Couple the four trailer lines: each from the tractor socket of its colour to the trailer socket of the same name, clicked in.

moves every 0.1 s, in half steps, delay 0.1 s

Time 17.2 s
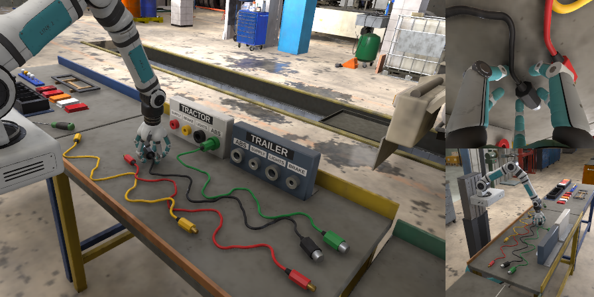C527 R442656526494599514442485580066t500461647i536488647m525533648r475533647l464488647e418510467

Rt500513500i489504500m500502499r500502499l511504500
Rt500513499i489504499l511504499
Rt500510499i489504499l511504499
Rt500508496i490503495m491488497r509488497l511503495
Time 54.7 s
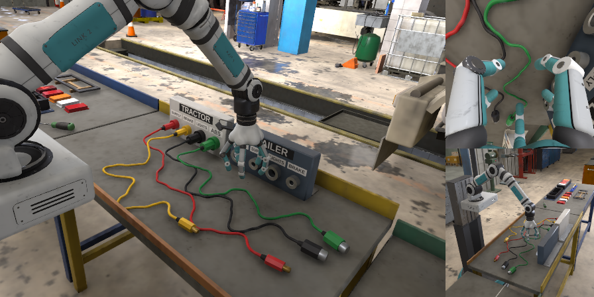C527 R529632472509600497600492503090t500447646i551483646m531543646r469543647l450483646e462505424

R576500426500530497500
R577498429500532497500
R575498430498532496500
R575500430498530496500
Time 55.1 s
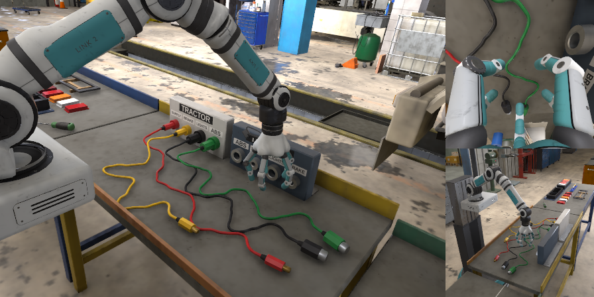C527 R546632456508599494597491479090t500447646i551483646m531543646r469543647l450483646e471509417

R574500429500530497500
R572504431500532497500
R569514435498532496500
R565522440498530496500
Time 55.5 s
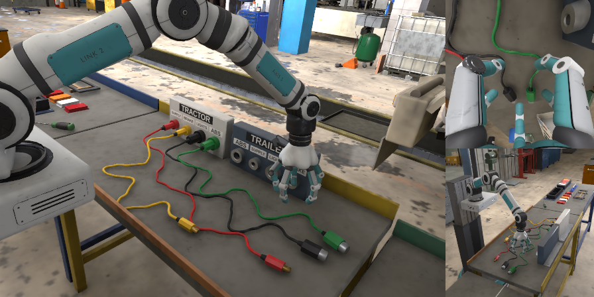C527 R562633441508599492589489457090t500447646i551483646m531543646r469543647l450483646e478516411

R558530447498530496500
R548532455498528496500
R538528464500522497500
R527520473500516497500
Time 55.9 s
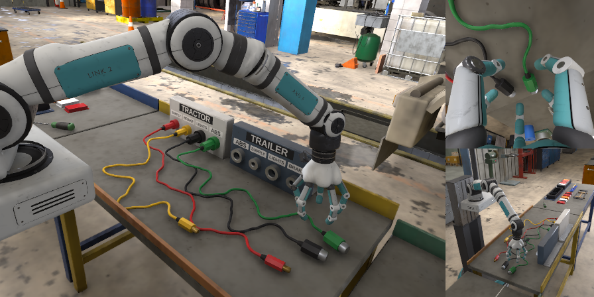C527 R576639430508599489577486438090t500447646i551483646m531543646r469543647l450483646e486529406

R512510487
R501500496
hold
hold
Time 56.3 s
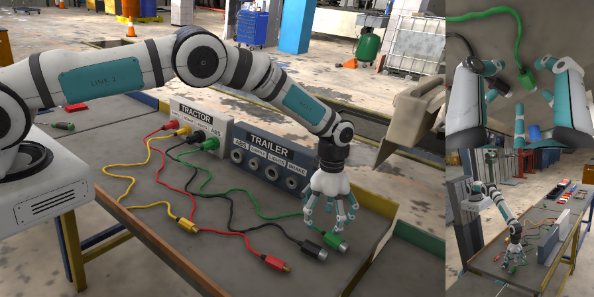C527 R580643426508599488572486432090t500447646i551483646m531543646r469543647l450483646e488534405

R497498500
hold
R496498502
hold
hold
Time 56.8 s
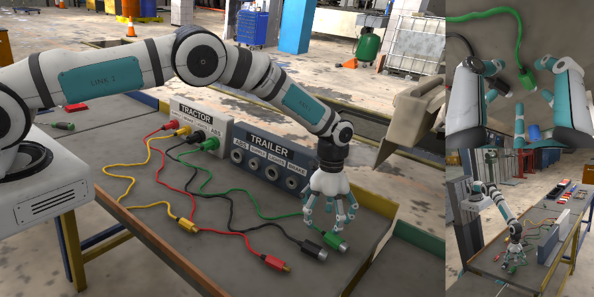C527 R579642426508599488572486433090t500447646i551483646m531543646r469543647l450483646e488534405

hold
R500510500
R501526499
R503538497
R504538496
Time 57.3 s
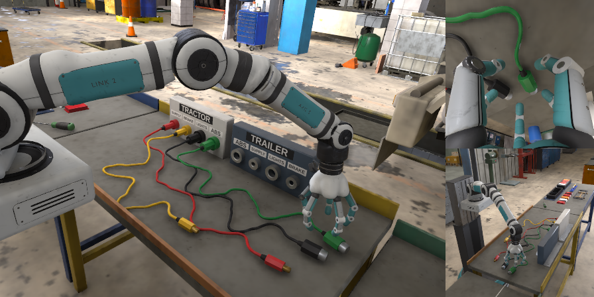C527 R580645426508599488573486433090t500447646i551483646m531543646r469543647l450483646e488536405

R503536497501498499500
R499530499t500502500i499501500m499499500r501499500l501501500
R497524500t500505500i495502500m497496500r503496500l505502500
R497516500t500508500i492503500m495493500r505493500l508503500
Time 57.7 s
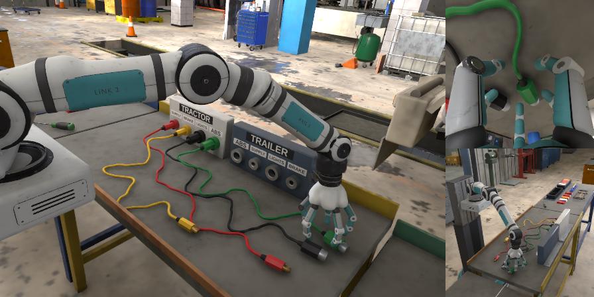C527 R581654426509599488573486433090t500447646i551483646m531543646r469543647l450483646e490543405

Rt500510500i490503500m493491500r506491500l510503500
R497502497t500511500i489503500m493491500r507490500l510504500
Rt500511500i489503500m493490500r507490500l511504500
Rt500511500i489503500m500501500r508490500l511504500
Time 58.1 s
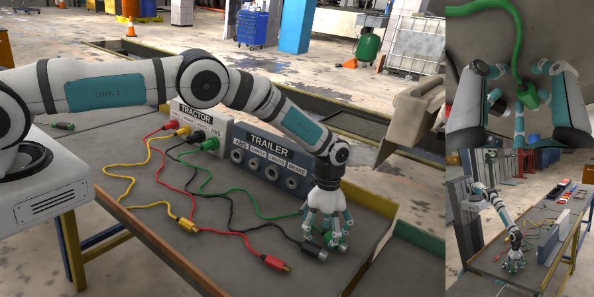C527 R581656426509599488573486433069t500458647i541487646m526535647r474535647l460487646e490545405

Rt500511500i489504500r509490499l511504500
Rt500511500i489504500r510489499l511504500
Rt500512500i489504500r511488499l511504500
Rt500510500i489504500r511488499l511503500
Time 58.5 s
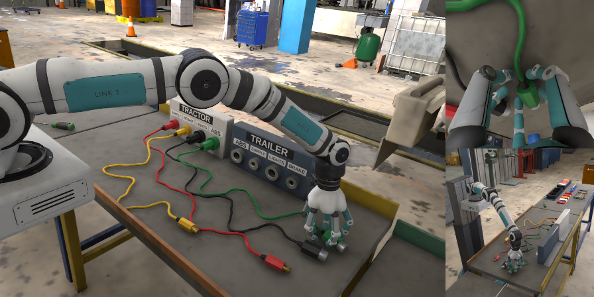C527 R581656426509599488573485433055t500472647i528491647m528534647r478527648l472491647e490545405

Rt500505500i501500500r512488498l505501500
Rt500503500r511490497l505501500
R497500500t500503499i492503497m496498499r512489494l504501498
R497494500t500512494i477508490m487486495r519479487l516505491
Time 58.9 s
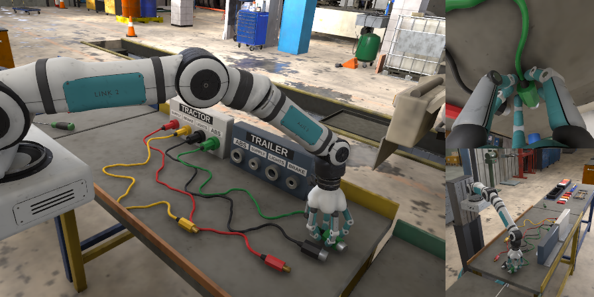C527 R581655426509599488573485433047t500481647i527491648m527534647r479524651l481494647e490544405

R499484501t500520486i464512478m478475486r527469474l528509479
R497472500500500500500t500525482i457516467m473468478r533462463l534511471
R499460499
R499456499t500519486r531466466l531512473
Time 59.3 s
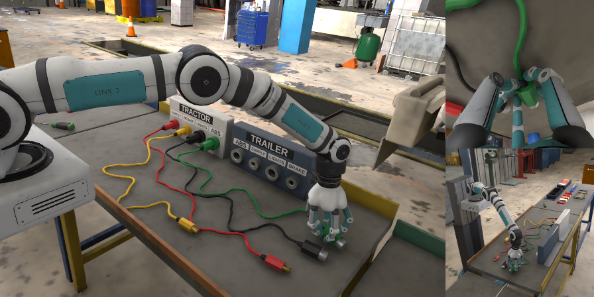C527 R581653426509599488573486433034t500490642i524490647m526528645r480519648l487495643e489542405

R499462499
R497470500t500517487
R497482500
hold
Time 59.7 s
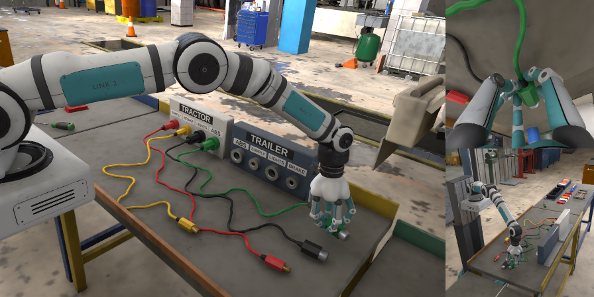C527 R581646426509599488573485433032t500492641i524490647m527528645r481518648l488495643e488537405

hold
hold
R489488506500494500500
R477476517501486501500
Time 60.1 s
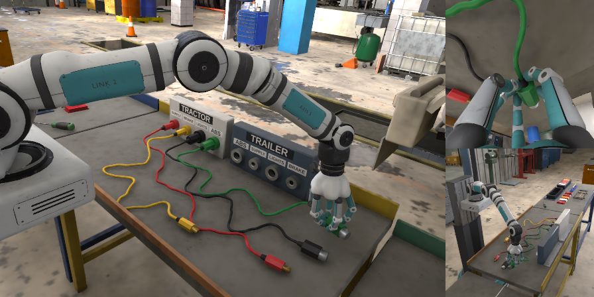C527 R580645426509599488573486434032t500492641i524490647m527528645r481518648l488495643e488536405

R465464530501476501500
R455464538500470503500
R447470544500466503500
R442480547502464504500
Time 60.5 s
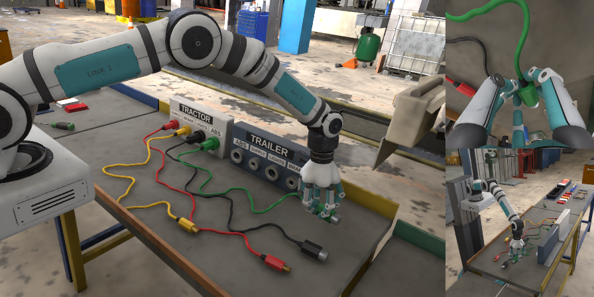C527 R573638433509599490585487449032t500492641i524490647m527528645r481518648l488495643e485527407

R438488552502462504500
R436494553502462504500
R436496553503464503500
R436498553501464501500
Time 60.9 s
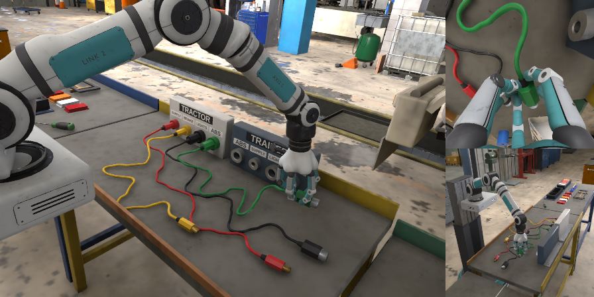C527 R560637445509599494596490475032t500492641i524490647m527528645r481518648l488495643e479517412

R436498553501464501500
R438498555501464501500
R439498553501464501500
R438496552501462501500
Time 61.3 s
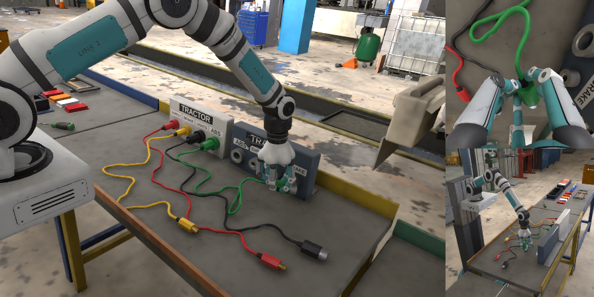C527 R546637457510599498599490502032t500492641i524490647m526528645r481518648l488495643e472511416

R435498552501462501500
R436498553503464500500
R438498552503464500500
R439496553501464499500
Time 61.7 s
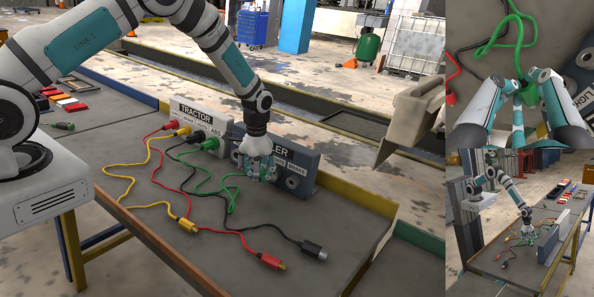C527 R534637467510599501596490526032t500492641i524490647m527528645r481518648l488495643e466507421

R438498552501464499500
R438498552501464499500
R438498552501464499500
R439498553501464499500
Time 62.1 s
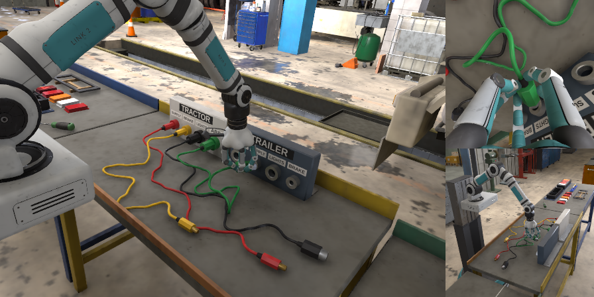C527 R519636481511599505583488554032t500492641i524490647m527527645r481518648l488495643e459504426

R441500552501464499500l531511473
R448502550501464499500
R463512542503464497500
R482522535503466497500
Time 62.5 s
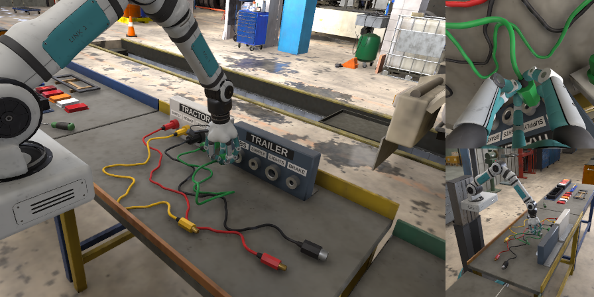C527 R507637492511599508565487575032t500492641i524490647m527527645r481519648l488495643e453503431

R500530527501470499500
R513532522501476499500
R515524516501486499500
R515514510501494499500
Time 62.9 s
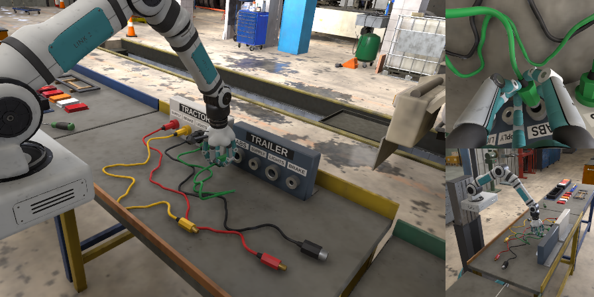C527 R507644498510599511547485587032t500492641i524490647m527527645r481519648l488495643e454509436

R507504504
hold
hold
hold
hold
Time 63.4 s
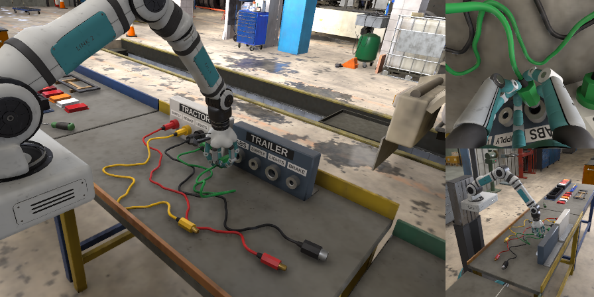C527 R509646500511599511546485587032t500492641i524490647m527527645r481519648l488495643e456512437

hold
R501498496
R502498494
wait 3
R503496503501502499500
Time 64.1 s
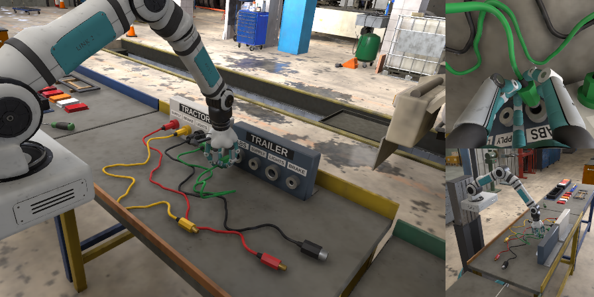C527 R509646499511599511546485587032t500492641i524490647m527527645r481519648l488495643e456512437

R509496508
R513498512503504500500
R516498515
R516498515503504500500
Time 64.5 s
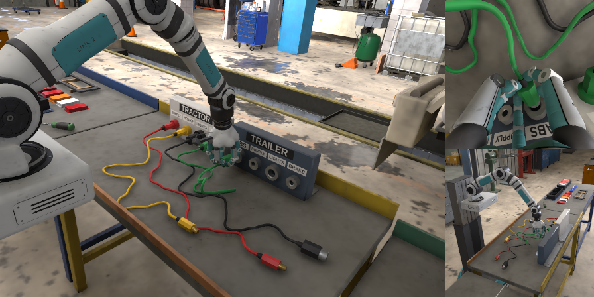C527 R511645502511599512548484586032t500492641i524490647m527527645r481519648l488495643e456513437

R516496515
R516496515
R516496515
R517494517
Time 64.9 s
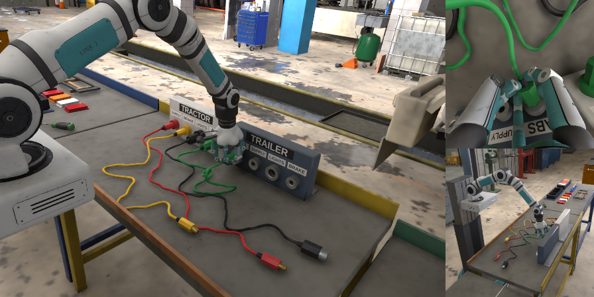C527 R514645505511599513549483586032t500492641i524490647m527527645r481519648l488495643e458516438

R517494517
R518492519
R520492520
R520492520
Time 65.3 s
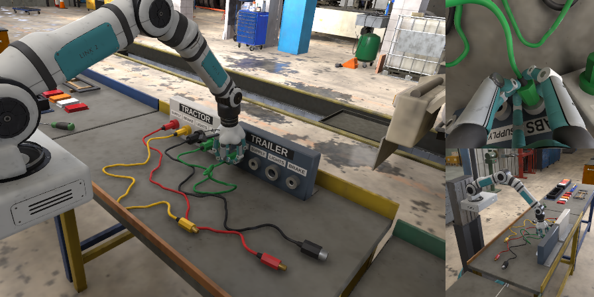C527 R516645507510599511549485586031t500490642i524487648m528524645r482516647l488493643e458519440

R518494516
R510496509
R503498500
R497498495
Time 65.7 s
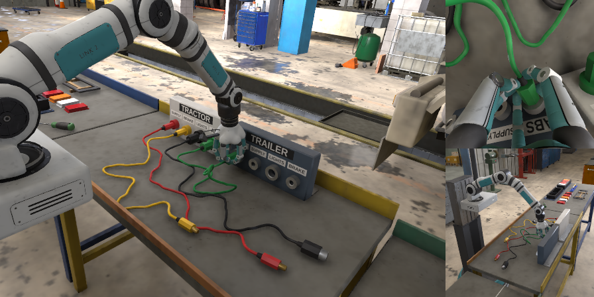C527 R516645507510599511549485586031t500489642i524487648m528524645r482516647l488493643e459520440

R494498492
R494498492
hold
hold
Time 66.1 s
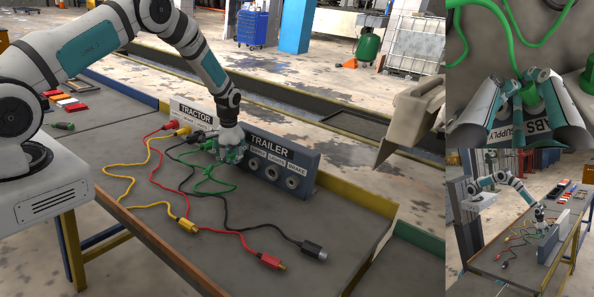C527 R516645506512599513549483586031t500491641i524489647m528525645r482517648l488494643e458517439

hold
R501498499500500500500t500513490i463515472m477475482r526470471l526510478
R503498503t500491501i486508490m488489494r512490489l503502495
R501498501500502500500t500467505i516498499m501508500r493515498l473493503
R497498497t500463506i527495500m507516502r486525499l462490504
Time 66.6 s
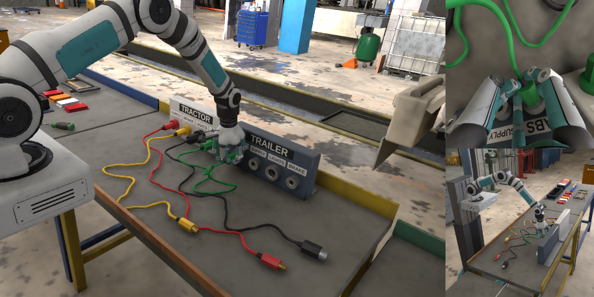C527 R516645507511599512549484586033t500489641i524488647m528525645r481518648l487494643e458518439

R494498492500504500500t500463505i530494500m507519502r485527500l460489504
R492496491501504499500t500479500i518495500m503517501r489522499l478493501
R490498491501504499500t500491499i506498499m499507500r496512499l492498499
R490498491t500498500m498501500r500503500
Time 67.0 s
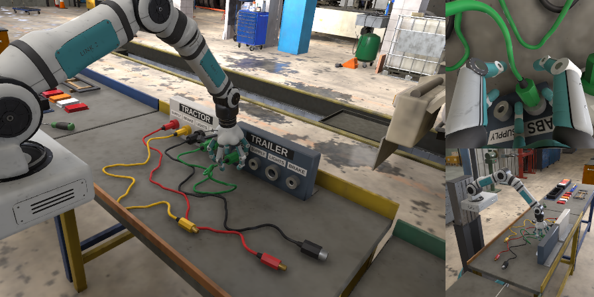C527 R515645506512599512551483584090t500449647i551483647m533542647r467542646l449484647e457517439

R491496489500502500500i499501500r502498501l501500500
R492492488r502496501
R489486485
R486480482499502501500
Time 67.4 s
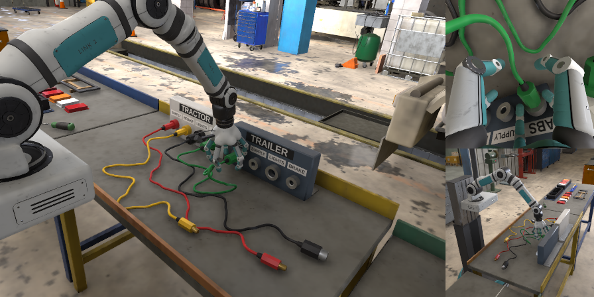C527 R513645504512598512552483584093t500446647i551483646m531544647r468545647l449483647e456514438

R483466480499508501500
R481458473500516503500
R489454461500524503500
R503458449500530503500
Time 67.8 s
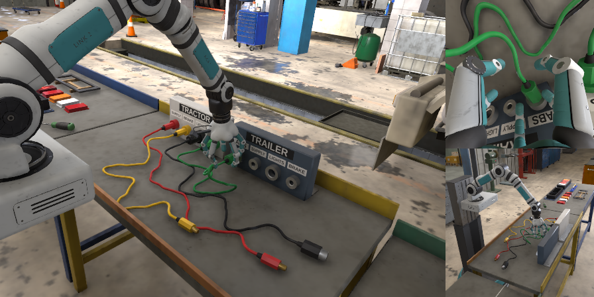C527 R509639500512599511557484580091t500447647i551484646m531544647r468543647l449483647e454507435

R523472435499534504500
R538484424499536504500
R549494418499536504500
R555498415499536501500
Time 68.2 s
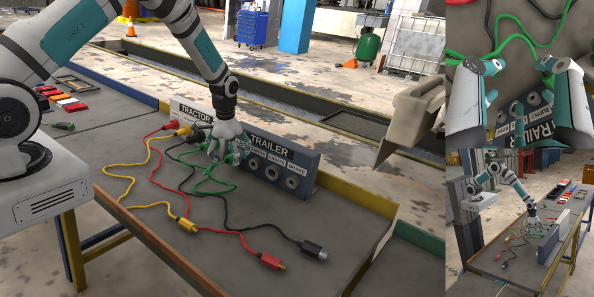C527 R513632487512599508576486564091t500447647i551484646m531544647r468543647l449483647e454501428

R556498413499536501500
R555498415499536501500
R555498415499536501500
R555498415499536501500
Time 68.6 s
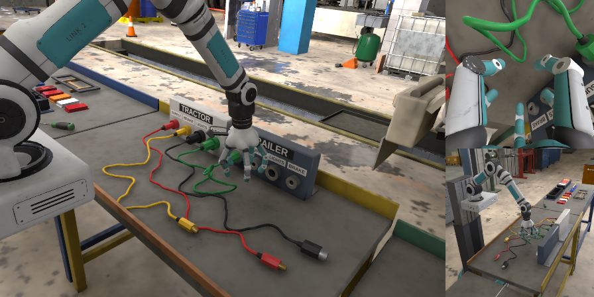C527 R526632469512599504591488541091t500447647i551484646m531544647r468543647l449483647e460499420

R556498416497536500500
R555500418499536499500
R553500416499536499500
R553498416499536499500
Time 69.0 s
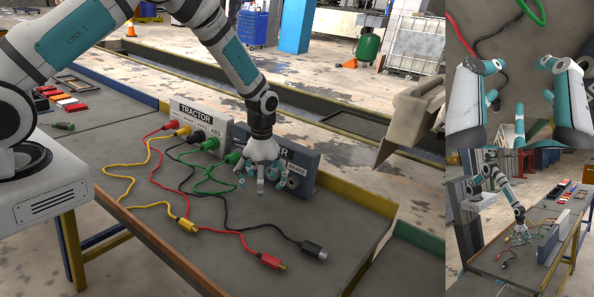C527 R538632451512599500598488515091t500447647i551484646m531544647r468543647l449483647e466500413

R553500416499536499500
R551506419499536499500
R548514425499536499500
R544524429499536499500
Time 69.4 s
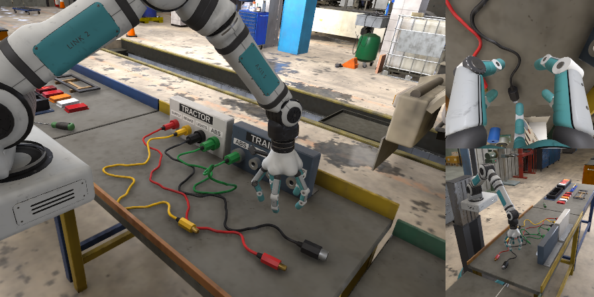C527 R550633433511599496598488487091t500447647i551484646m531544647r468543647l449483647e472503406

R540530437498534496500
R534532444498532496500
R526526459500526497500
R519520469500518497500
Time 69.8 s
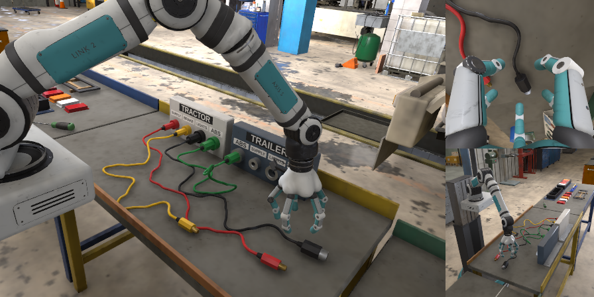C527 R559640419511599492592487462091t500447647i551484646m531544647r468543647l449483647e479510401

R509510484499508499500
hold
hold
hold
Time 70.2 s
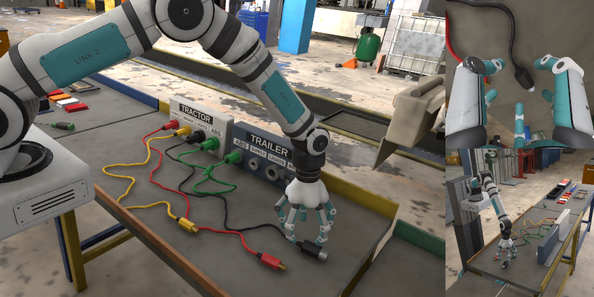C527 R562643415511599491588486455091t500447647i551484646m531544647r468543647l449483647e481513399

hold
hold
R496498499
R494498500
hold
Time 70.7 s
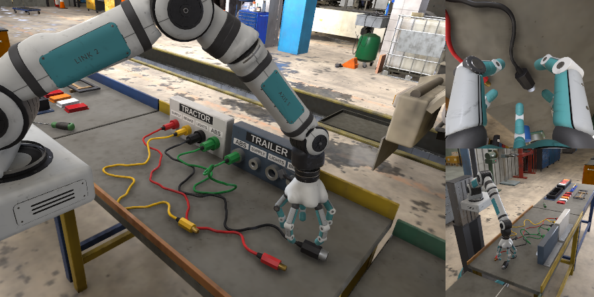C527 R562643415511599491588486455091t500447647i551484646m531544647r468543647l449483647e481513399

hold
hold
R497510497501496499500
R497524495501492499500
R495536493500490500500
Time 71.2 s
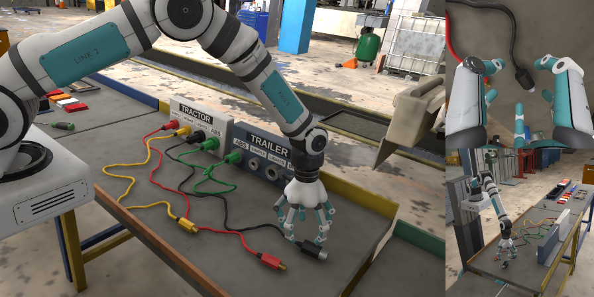C527 R562643415512599491589486456091t500447647i551484646m531544647r468543647l449483647e481513399

R497540495500490500500
R497538497
R497530497t500502500i499500500m499498500r501499500l502501500
R497522500t500505500i495502500m497495500r503496500l505502500
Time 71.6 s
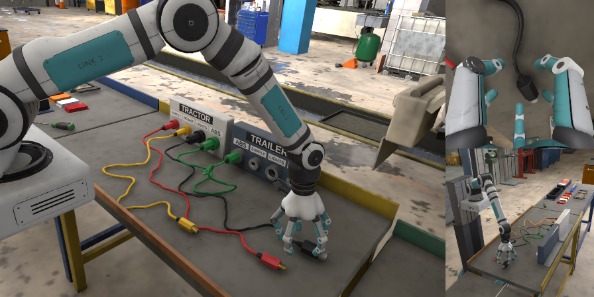C527 R561652414512599492591486462091t500447647i551484646m531544647r468543647l449483647e484518399

R497516500t500509500i492503500m495493500r505493500l508503500
Rt500510500i490503500m494491500r507491500l510503500
Rt500511500i489503500m493491500r507491500l511504500
R499498499t500511500i489503500m493490500r507490500l511504500
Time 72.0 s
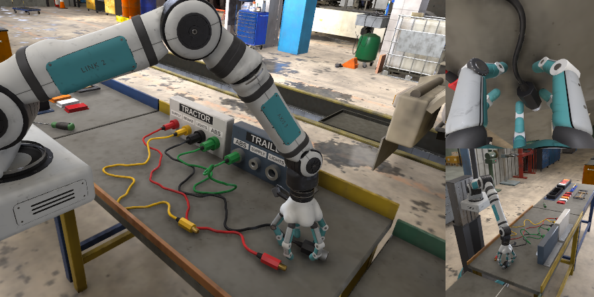C527 R561656414512599492591486462076t500455647i544486646m527537647r472537647l456486647e485521400

Rt500511500i489504500m500500499r508490500l511504500
Rt500511500i489504500m500502499r509490499l511504500
Rt500511500i489504500m500503499r511489499l512504500
R497500500500498500500t500511500i489504500r511488499l512504500
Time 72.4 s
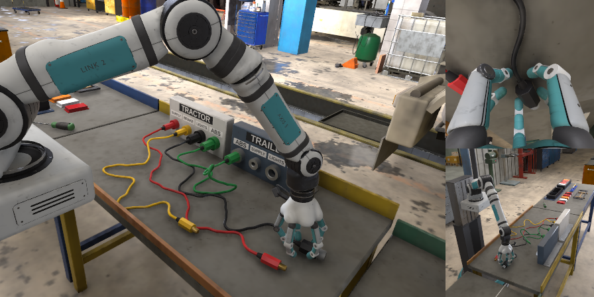C527 R561656414512599492591485462058t500468647i531490647m527533647r476529648l469490647e485521400

Rt500509500i489504500r511488499l511503500
R497500500500500500500i500500499r511490497l506501499
Rt500504499r512490496l505501499
R497498500t500503498i491503496m496498499r512489494l505502497
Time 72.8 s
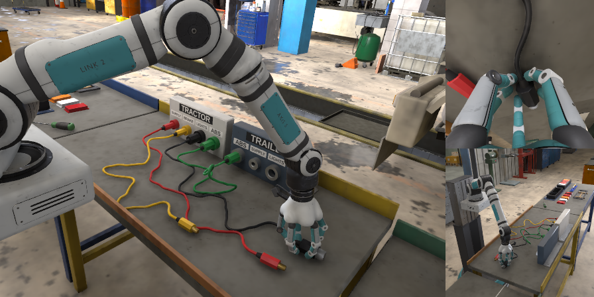C527 R561656414513599492591485462048t500480647i525492648m527534646r477525651l481494647e485521400

R497492500t500512493i476508489m487487494r520479486l517506490
R497482500t500520487i463512478m478475487r527469475l528509480
R499472499t500524483i457516467m473469479r533463464l533511471
R499464499
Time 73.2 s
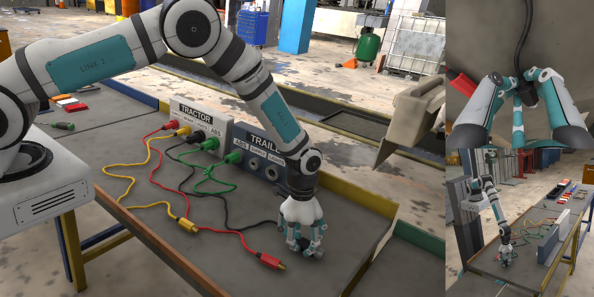C527 R561654414512599492591485462038t500488643i524491647m526529645r479520649l487495644e484519400

R499458499t500519486l532511473
R499460501r531467466
R499468501
R497484500
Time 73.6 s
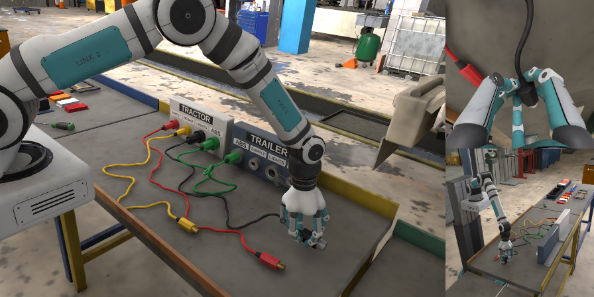C527 R561647414513599492591485462034t500490642i524491647m526528645r480518648l487496643e482514399

hold
R499498499
hold
hold
R493490507500494500500
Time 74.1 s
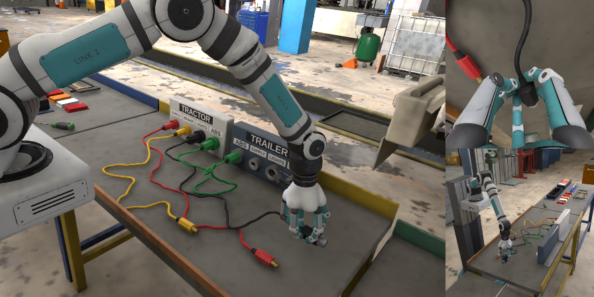C527 R561645414512599492591485462034t500490642i524491647m526528645r480518648l487496643e481513399

R488482516501486501500
R483472528501476501500
R479468535501470501500
R476470542501466501500
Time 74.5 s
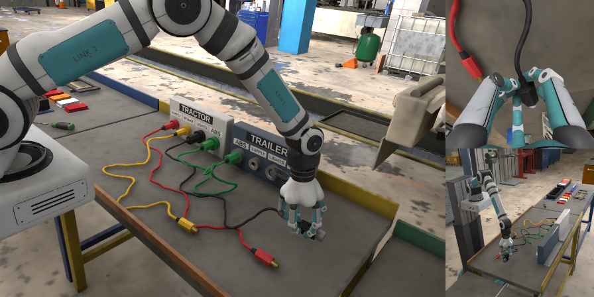C527 R559642417512599494595486472034t500490642i524492647m526528645r480518648l487496643e479511400

R473476545501464501500
R472484550500464500500
R472490553500464500500
R469496553501464501500
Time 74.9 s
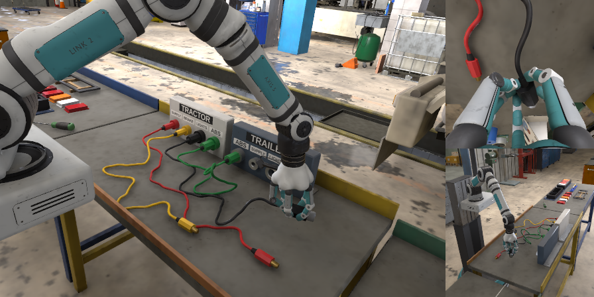C527 R554637428513599498599487498034t500490642i524492647m526528645r480518648l487496643e475506403

R469498553501464501500
R472498553501464501500
R472496553501464499500
R469496553501464499500
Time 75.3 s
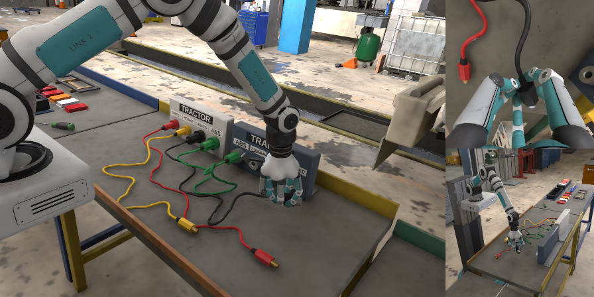C527 R548637439513599501596487525034t500490642i524492647m526528645r480518648l487496643e472505408

R469498553501466499500
R471498554501466499500
R469498553501464499500
R469498553501464499500
